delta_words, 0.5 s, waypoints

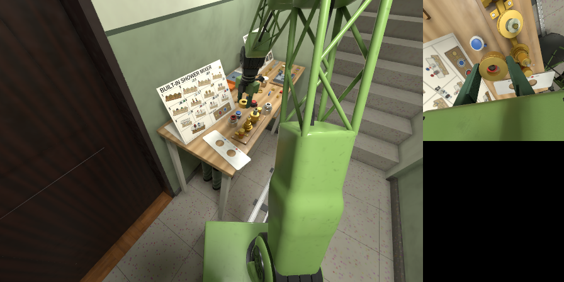R 170 513 702, 0 100 1, 64 0 -76, 50. Camera 641, 0 75 66, 100 0 0

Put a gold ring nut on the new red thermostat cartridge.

R right 25 down 26 near 75 tipnear 1 ccw 35 close 10
